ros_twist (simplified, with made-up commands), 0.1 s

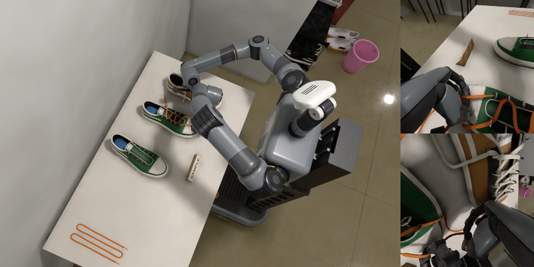R 398 -93 71, -56 65 -51, -12 -68 -72, 0, tips 17 39 108, 24 50 110, 6 45 64, -14 43 56. L 424 -21 60, 52 6 -85, 64 -69 34, 0, tips 17 -39 107, 24 -50 108, 6 -45 64, -14 -43 56. Base. Camera 324 526 1452, 3 -35 -93, -92 -38 11

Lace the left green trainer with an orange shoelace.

right_twist: {linear: {x: 0.010, y: 0.001, z: 0.013}, angular: {x: 0.25, y: 0.27, z: 0.09}}
right_gripper: {position: 0.000}
right_thumb: {thumb_x: 0.000, thumb_y: 0.000, thumb_z: 0.000}
right_index: {index_x: 0.000, index_y: 0.000, index_z: 0.000}
right_middle: {middle_x: 0.000, middle_y: 0.000, middle_z: 0.000}
right_ring: {ring_x: 0.000, ring_y: 0.000, ring_z: 0.000}
left_twist: {linear: {x: 0.021, y: 0.009, z: -0.003}, angular: {x: 0.00, y: 0.00, z: 0.00}}
left_gripper: {position: 0.000}
left_thumb: {thumb_x: 0.000, thumb_y: 0.000, thumb_z: 0.000}
left_index: {index_x: 0.000, index_y: 0.000, index_z: 0.000}
left_middle: {middle_x: 0.000, middle_y: 0.000, middle_z: 0.000}
left_ring: {ring_x: 0.000, ring_y: 0.000, ring_z: 0.000}
cmd_vel: {linear: {x: 0.000, y: 0.000}, angular: {z: 0.00}}
